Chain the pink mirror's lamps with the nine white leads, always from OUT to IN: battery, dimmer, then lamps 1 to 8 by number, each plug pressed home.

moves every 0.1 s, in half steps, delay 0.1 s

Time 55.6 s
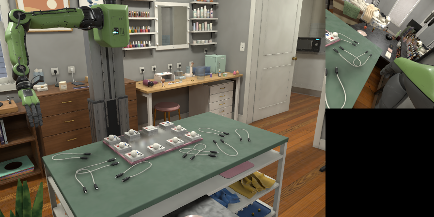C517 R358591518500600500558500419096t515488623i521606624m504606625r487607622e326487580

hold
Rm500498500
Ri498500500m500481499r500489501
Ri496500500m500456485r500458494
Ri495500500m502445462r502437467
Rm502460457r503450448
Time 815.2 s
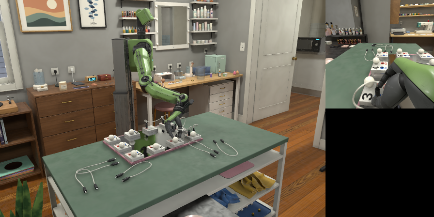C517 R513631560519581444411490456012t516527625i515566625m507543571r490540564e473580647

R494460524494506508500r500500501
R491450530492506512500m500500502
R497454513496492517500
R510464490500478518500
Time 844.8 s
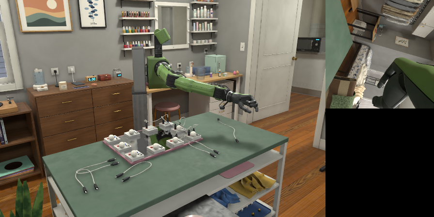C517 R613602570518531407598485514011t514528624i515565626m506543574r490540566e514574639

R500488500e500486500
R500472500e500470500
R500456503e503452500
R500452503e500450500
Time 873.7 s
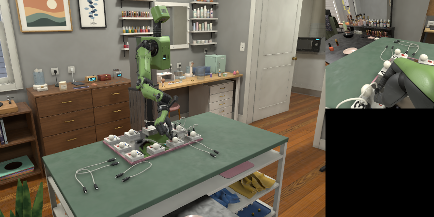C517 R505629555544583465437500422001t513534625i516556626m506545566r490542559e468584659

Rt502509498i501491497r500500499
Rt502514496i502486495m500500499r500501499
R500506500t503516495i503484494m500500498r500501498
R500508500t503518494i503483493
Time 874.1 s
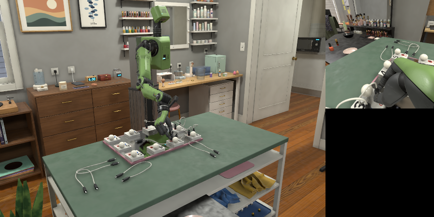C517 R505629555544583465437500422001t513535625i516556626m506545566r490542558e468584659

R500508500t503519493i504481492m500500498
R500510500500498500500r500500499
R499510498
Rt505517494
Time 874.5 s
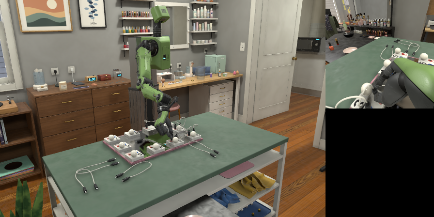C517 R505630555544583465438501422000t512537624i527552625m506545563r490543557e468584659

Ri492490495
R500502497t505507497i495496498
Rt504504499i497496498r500501500
Rt505492505i497508504m500499511r500498510
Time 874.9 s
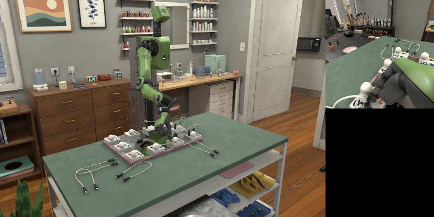C517 R505631555544583465438501422000t510548620i520544622m506545563r490543556e468584659

Rt506494505i498507504
R498500501t507497504r500498508
R494498505498502501500t508500501i500499500r500500502
R489494509m500500497r500500497
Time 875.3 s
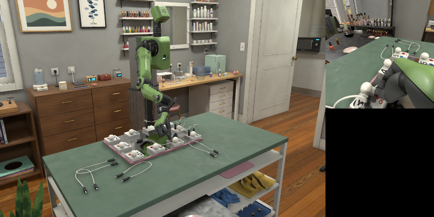C517 R505631555544583465438500422000t508546622i517546624m506544573r490540566e468584659

Rt507498500i501500500r500500497
Rt506496502i500505502
Rt506497502m500500501r500500501
R498498501t506500501i501502501m499500500r500501500
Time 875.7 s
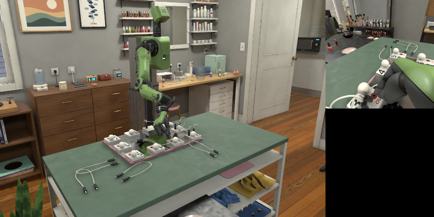C517 R503630556544583464437500422000t508546622i518546624m506544571r490540563e466586660

R491488508498502501500t506500500m500500499r500501498
R482474515497504503500t505499500m500500498
R481460518495504504500t504494501i500505502m501500500r500499500
R480448517495502507500t504485502i499514503m500500503r500499503
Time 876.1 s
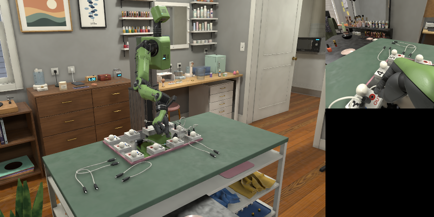C517 R502628557542583463436498423000t509547621i519546624m506544570r490541562e462587661

R473430505492498515500t504480502i499520502m500500504r500499504
R461416493488492523500t503483502i498518502
R450410490486490530500t501491500i499510499m500500502
R441418492487492531500t501497500i499504499
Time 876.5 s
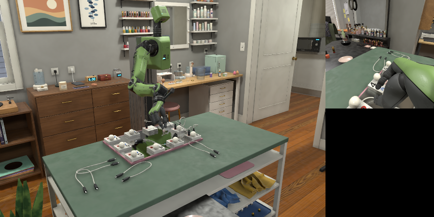C517 R495614559535584458438487423009t513529623i518563627m506544573r490540565e453585660

R436438498492494535500t501500500i498501499
R432460502497496537500
R427482509502498537500t501501501
R424494511505500537500
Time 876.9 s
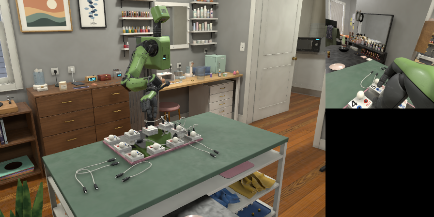C517 R482601558516588454447469421013t513527623i516567626m506543574r490540566e443579659

R422502513508500538500
R422504513508502538500
R421504514509504536500t501500500i499500500
R419504512509504536500
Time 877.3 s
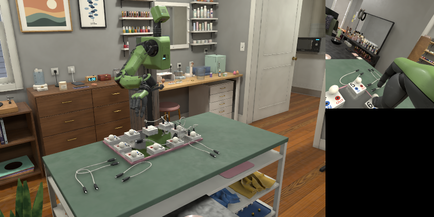C517 R465601561492591458457459420013t514527624i516567626m506543574r490540566e433574659

R421502511511504538500
R419502512512504537500
R421500514512504537500
R422502515512504537500
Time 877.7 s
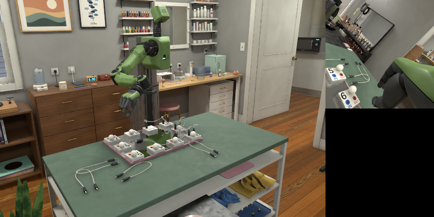C517 R447602563467588466466455417013t515527624i515567626m506543574r490540566e426569660

R422500515512504537500
R421500514514506535500
R421502514514506535500
R420502517515506534500
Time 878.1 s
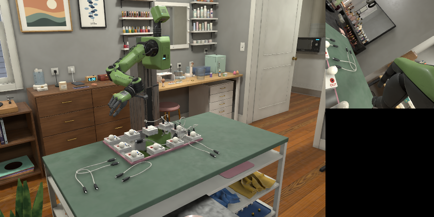C517 R430602567445580475475455414013t515527624i515567626m506543574r490540566e420563661

R422502518515504534500
R422502518515504534500
R422502518515504534500
R420504520517504533500
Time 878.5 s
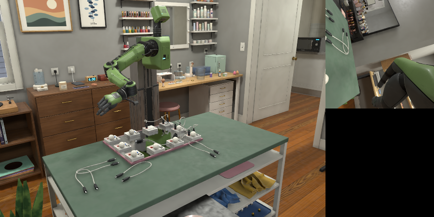C517 R413602571426566485483460410013t515527624i515567626m506543574r490540566e416558662

R420504522518504534500
R420504522520504533500
R421502521518504532500
R424502521519504529500
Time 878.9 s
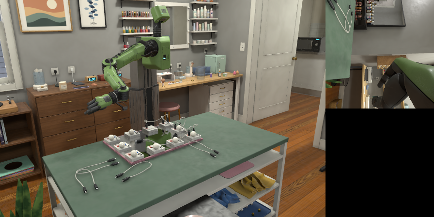C517 R396602575412548494489468406013t515527624i515567626m506543574r490540566e413554663

R440502519514502523500
R461500512510502515500
R481498505
R494498502503500503500
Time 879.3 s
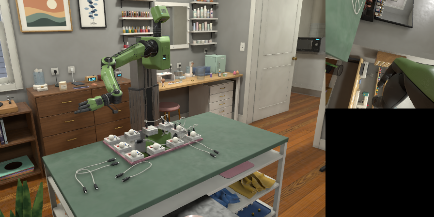C517 R383602579406533500492476403013t515527624i515567626m506543574r490540566e411552664

hold
R501500502
hold
R500502500
R500504500
hold
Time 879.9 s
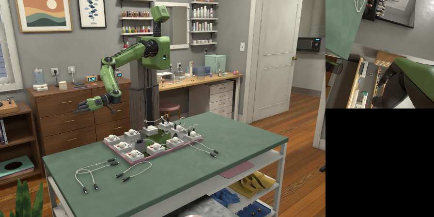C517 R382602579405532500492477403013t515527624i515567626m506543574r490540566e411552664

hold
hold
B500500502
B500500507
B500500511
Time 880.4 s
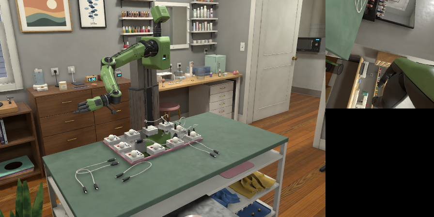C517 R383602579405532500492478403013t515527624i515567626m506543574r490540566e411553664

B500500509
B501500511
B503500521
R503500500 B504500539
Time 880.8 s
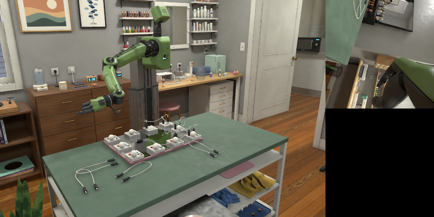C517 R389602576405532497495477403013t515527624i515567626m506543574r490540566e414553662

R507498499 B506500555
R509498498 B507500566
B509501571
B508501570
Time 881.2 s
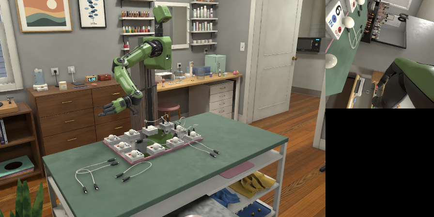C517 R423602563407532482511477403013t515527624i515567626m506543574r490540566e431553653

B508500563
B506500552
B504500537
R496500501 B502500520
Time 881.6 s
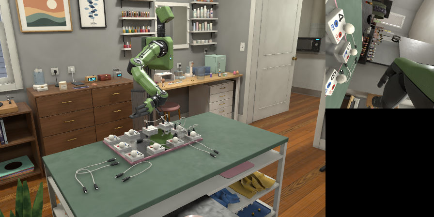C517 R462602555411531467527477406013t515527624i515567626m506543574r490540566e456553644

hold
R493500501
R497500500
hold
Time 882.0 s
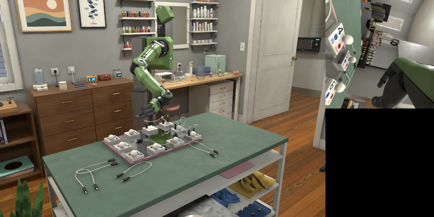C517 R466602554412531465529477407013t515527624i515567626m506543574r490540566e461553643

hold
hold
R498532523503496497500
R496564545507494496500
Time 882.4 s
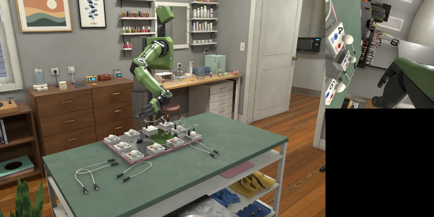C517 R466603555412532465529477407013t515527624i515567626m506543574r490540566e461553643

R494582549511492491500
R497574537513490487500
R499560524511492488500
R501538517508494491500
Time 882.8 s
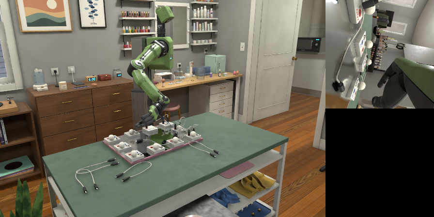C517 R465618563416540462534482408013t515527624i515567626m506543574r490540566e457556646

R502520509
hold
hold
hold
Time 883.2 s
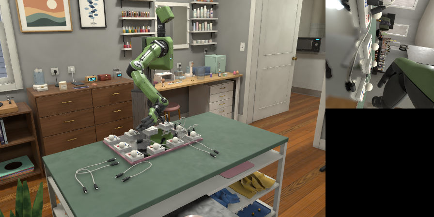C517 R465622565418543461535483408013t515527624i515567626m506543574r490540566e455557647

hold
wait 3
R501528502509496495500
R501558502517494489500
R500568503518494488500
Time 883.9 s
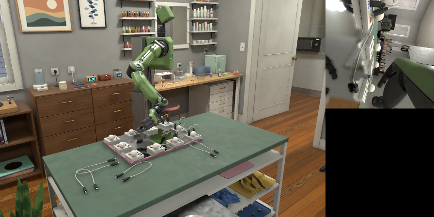C517 R466626565420546462536486408013t515527624i515567626m506543574r490540566e455558647

R503556503515494490500
R503540503511496491500
R501528502506498495500
R500514500503500497500
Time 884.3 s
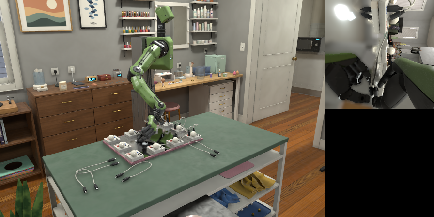C517 R466637565425555465538492408013t514527624i515567626m506543574r490540566e455565650

Rt502500500
Ri500499500
Rt504504501i501494500
Ri501493500
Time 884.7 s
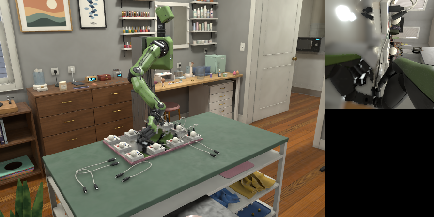C517 R466638565425556465538493408012t511528624i515567626m506543574r490540566e455567651

Rt504505500i501492499
Rt503507499i501491499
Rt503507499i501492499
Rt503505500i501492499
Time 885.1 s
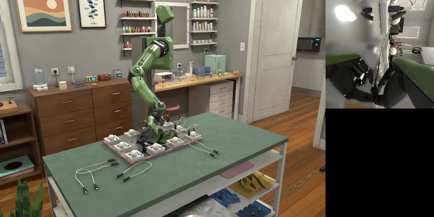C517 R466637565425556465538493408004t513533624i515562626m506543574r490540566e455567651

Rt502503500i501491499
Rt502500500i501494499
Rt503504499i502491497m500500499r500500499
Rt503509497i503486495m500500497r500500497
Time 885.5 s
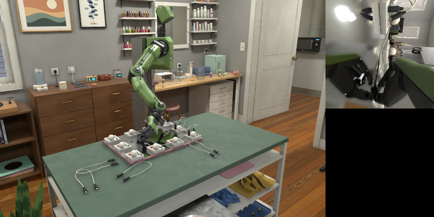C517 R466637565425556465538493408001t513535624i515559627m506543574r490540566e455567650

Rt503513496i503484494
Rm500500497r500500497
Rm500500497r500500497
Rm500500497
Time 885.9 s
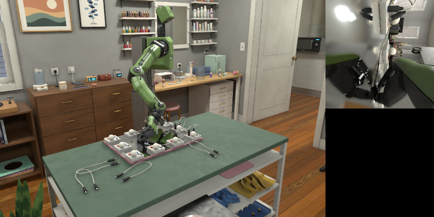C517 R466637565425556465538493408000t514536624i516558626m507544571r490540562e455567650

Rm500500497r500500497
hold
Rm500500497r500501497
hold
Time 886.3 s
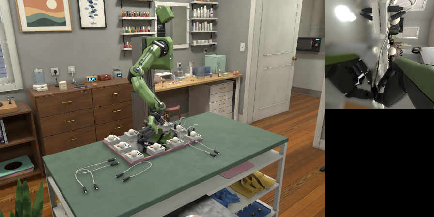C517 R466637565425556465538493408000t514536624i516558626m507544568r490540559e455567650

Rm500500497
Rm500500497r500501499
hold
R498498501498500501500
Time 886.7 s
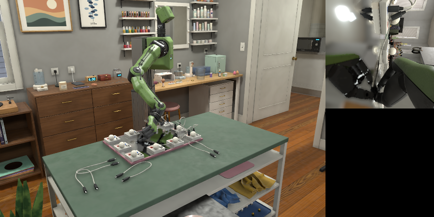C517 R466637565425556465538493408000t514536624i516558626m507544564r490542557e455567650

R498488501497500503500t502513496m500501499r499501499
R498476501494500505500
R501468502492500506500t501509497i501490497
R501472502494500505500t501506498i500493498m500500501
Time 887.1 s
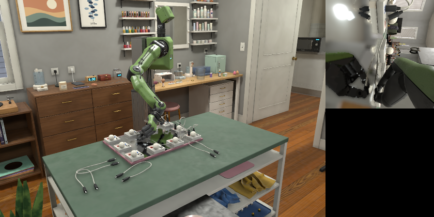C517 R466634565424553463538491408000t514536624i516557626m507545563r489543556e454564650

R501480502495502504500i501493498m500500502r501500501
R500490500r501499502
Rm500500502
R500498500500500500500
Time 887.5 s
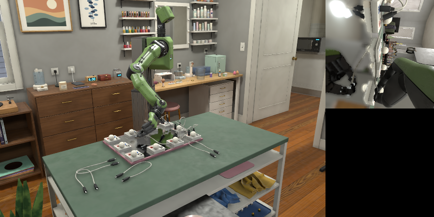C517 R466631565422550462538489408001t514535624i516558626m507545564r490542557e454561649

hold
R503492500498500501500
R514462499494502508500
R529428497487504516500
R539408497484506518500
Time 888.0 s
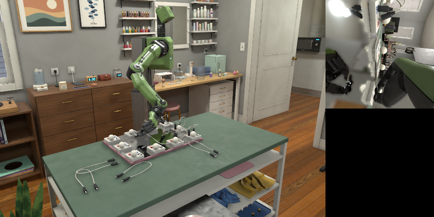C517 R467628565421548462537488408001t514535624i516558626m507545566r490542558e455560648

R541404500483506517500t502508498i501491497
R543406501483504514500t502509498i501490497m500500499
R545408501483502511500t502511497i502489496m500500498r500501499
R550410500485500510500t501512496i502488496
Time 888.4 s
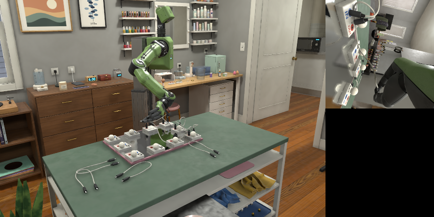C517 R475609564415534460536482409001t514535624i516557626m507545565r490542558e459553644

R554410502485498507500t501508497i501492497
R555412501485498504500t501507498i501494498
R554412499486496501500m500500501r500500501
R553412498486494501500i501493498r500499501
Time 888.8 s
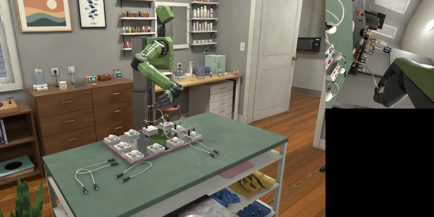C517 R486590564414525456538474411001t514535624i516557626m507545564r490543557e464545641

R551412496486492501500m500499502
R553412495484492500500
R550416498486492499500
R531446500
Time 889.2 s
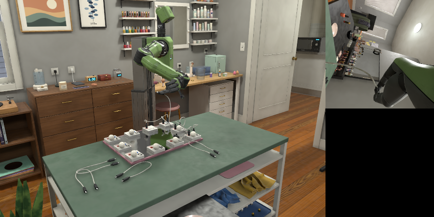C517 R497572563416520450542465416000t514535624i516558626m507544566r490542558e468537638

R511480501497498500500
Ri501492498r500500501
R499500498i501493498
hold
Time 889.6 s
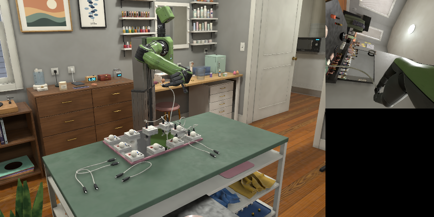C517 R501565563417518447544462419000t514535624i516558626m507544566r490542558e470533638

hold
hold
hold
hold
R499492498497500500500
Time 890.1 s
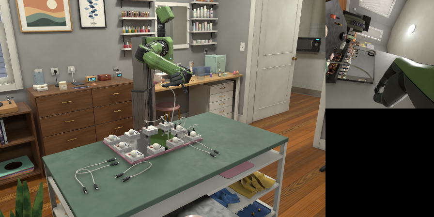C517 R501565562417518447544462419000t514535624i516557626m507544566r490542559e470533638

R499482496496502501500
R498470491493504501500
R497460490492504499500
R493450485489506499500
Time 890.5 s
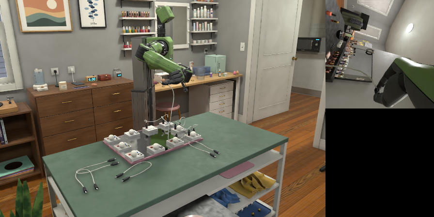C517 R501561561416516448543459419000t514535624i516557626m507544566r490542559e471532638

R490444482489508499500
R490438482486508499500
R490436485486508499500
R489436486486508499500
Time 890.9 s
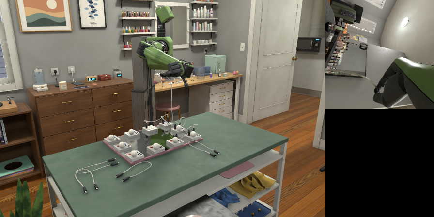C517 R499549558414512451538452421000t514535624i516557626m507544566r490542559e472528638

R487438487487508497500
R487444490489508499500
R488454492492506499500
R492466494492504499500
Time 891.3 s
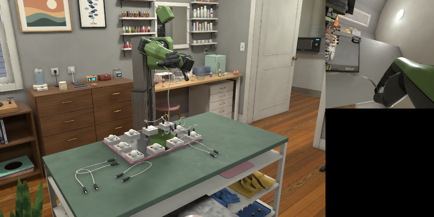C517 R496537555411509456532445423000t514535624i516557626m507544566r490542559e474523638

R493476495494504499500
R496486498497502500500
hold
hold
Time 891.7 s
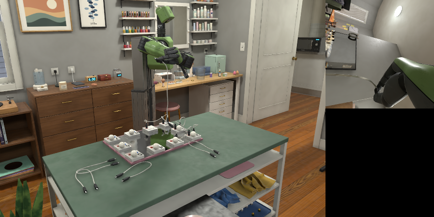C517 R495533555410509457530442424000t514535624i516557626m507544566r490542559e475521638

hold
hold
hold
hold
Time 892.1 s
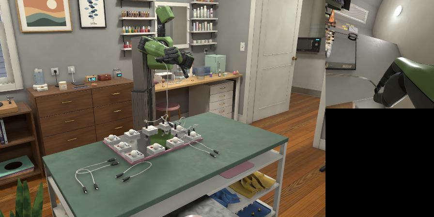C517 R495533554410509457530442424000t514535624i516557626m507544566r490542559e475521638

hold
hold
hold
hold
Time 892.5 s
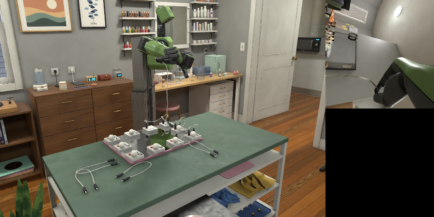C517 R495533554410509457530442424000t514535624i516557626m507544566r490542559e475521638

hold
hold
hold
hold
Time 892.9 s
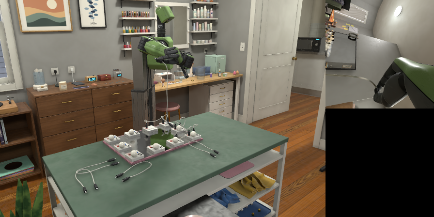C517 R495533554410509457530442424000t514535624i516557626m507544566r490542559e475521638

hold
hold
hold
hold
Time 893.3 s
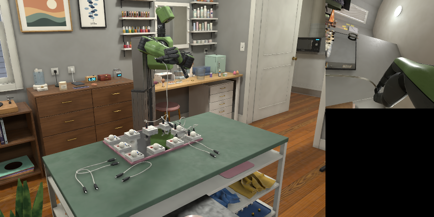C517 R495533554410509457530442424000t514535624i516557626m507544566r490542559e475521638

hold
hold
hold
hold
